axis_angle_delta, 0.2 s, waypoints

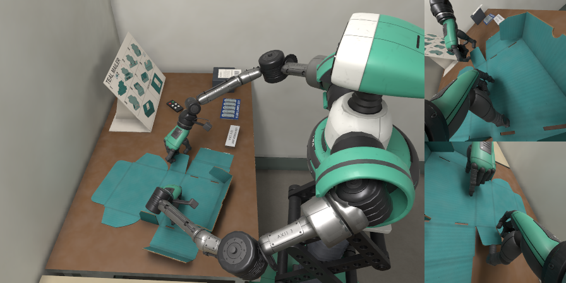R 564 -153 44, -3 -3 -100, 58 82 -4, 27, tips 15 18 106, 17 76 107, 6 44 74, -10 40 66, -22 39 60. L 521 53 14, 1 -2 -100, -7 100 -2, 68, tips 15 12 123, 15 -99 125, 6 -44 75, -10 -40 66, -21 -39 60. Base. Camera 238 693 1028, 16 -69 -71, -98 -20 -2

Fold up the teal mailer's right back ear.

right position: -0.1 1.2 0.1; rotation: -0.81 0.58 0.00 8.1; gripper: 2.5; thumb: 0.4 0.2 0.0; index: 0.0 0.0 0.0; middle: 0.0 0.0 0.0; ring: 0.0 0.0 -0.1; little: 0.0 0.0 0.0
left position: -0.2 0.2 -1.1; rotation: 0.77 0.59 -0.26 0.7; gripper: 5.3; thumb: -0.1 -0.4 0.1; index: 0.1 0.7 0.1; middle: 0.0 0.0 0.0; ring: 0.0 0.0 -0.1; little: 0.0 0.0 0.0
base: 0.0 0.0 0.0
